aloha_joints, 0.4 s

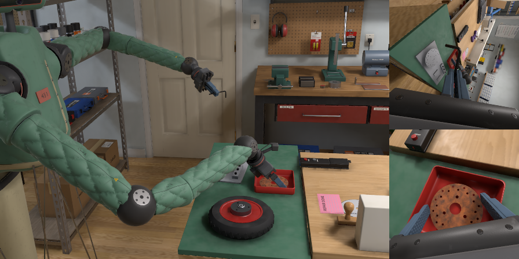R joints 53 13 -64 76 -148 60 32, 958 113 20, 56 27 -78, 42 -91 -1, 109. L joints -9 91 -5 110 -42 26 24, 717 531 251, 63 -60 -48, 28 -40 87, 4. Torso joints 812. Base. Camera 798 -1341 809, -9 93 -37, 100 9 -4
[-0.163, 1.591, -0.089, 1.914, -0.730, 0.454, 0.410, 0.04, 0.928, 0.221, -1.114, 1.320, -2.580, 1.053, 0.565, 0.99, 0.812, 0.000, 0.000, 0.000]

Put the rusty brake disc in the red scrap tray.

[-0.165, 1.590, -0.086, 1.913, -0.734, 0.455, 0.413, 0.00, 0.926, 0.223, -1.114, 1.321, -2.580, 1.049, 0.564, 1.00, 0.812, 0.000, 0.000, 0.000]
